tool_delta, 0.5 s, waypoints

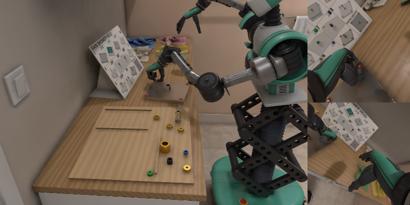R 191 386 1501, 0 100 0, -100 0 10, 96, tips 15 -12 123, 21 106 124, 4 106 125, -13 107 122, -28 104 102. L -5 609 1315, 0 100 1, 83 0 -56, 5, tips 18 -32 107, 18 -60 108, 7 -45 64, -10 -42 57, -22 -41 53. Base. Camera 625, -1 49 87, 100 3 0

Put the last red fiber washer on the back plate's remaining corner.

R500500500 L500500500500500500505t499504500i499495500m500500502r500500501l500500501 B500500500
